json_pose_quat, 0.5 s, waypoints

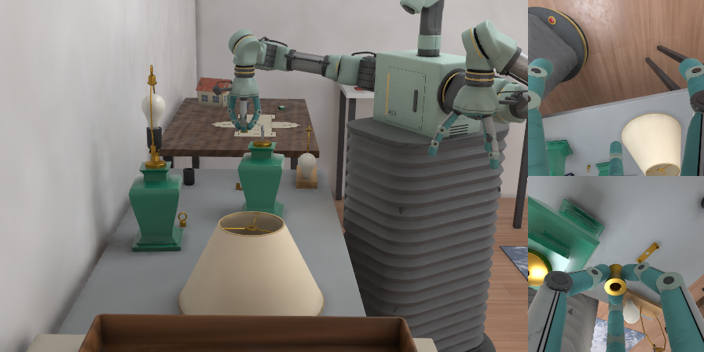R 465 -290 965, 0 -1 -100, -51 -86 1, 16, tips 0 -16 146, 13 8 146, -14 8 146. L 289 437 1037, 0 0 -100, 22 97 0, 142, tips 0 82 147, 71 -41 147, -71 -41 147. Base. Camera 1379 1426 1421, -47 -83 -30, -87 50 1
{"right": {"position": [0.465, -0.290, 0.965], "rotation": [0.005, 0.965, -0.264, 0.003], "gripper": 0.016, "thumb": [0.000, -0.016, 0.146], "index": [0.013, 0.008, 0.146], "middle": [-0.014, 0.008, 0.146]}, "left": {"position": [0.289, 0.437, 1.037], "rotation": [0.000, 0.113, 0.994, 0.001], "gripper": 0.142, "thumb": [0.000, 0.082, 0.147], "index": [0.071, -0.041, 0.147], "middle": [-0.071, -0.041, 0.147]}, "base": [0.000, 0.000, 0.000]}

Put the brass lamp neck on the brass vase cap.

{"right": {"position": [0.466, -0.185, 1.024], "rotation": [0.001, 0.964, -0.264, 0.000], "gripper": 0.001, "thumb": [0.000, -0.002, 0.139], "index": [-0.005, -0.003, 0.135], "middle": [0.005, -0.002, 0.135]}, "left": {"position": [0.289, 0.438, 1.037], "rotation": [0.001, 0.117, 0.993, 0.001]}, "base": [0.000, 0.000, 0.001]}
